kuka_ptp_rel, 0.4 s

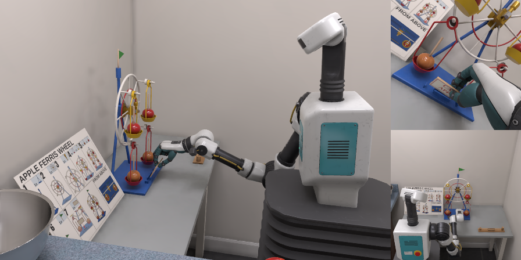R joints 18 16 103 12 -48 4, 609 -307 77, 48 0 -88, 88 1 48, 0, tips 15 40 124, 23 54 125, 6 54 125, -11 43 56, -22 42 51. Torso joints 258. Base. Camera 255 1069 738, 14 -93 -34, -99 -16 4

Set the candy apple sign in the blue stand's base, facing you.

PTP_REL {A1 0.29, A2 -1.62, A3 -0.95, A4 -1.31, A5 1.21, A6 -0.48}
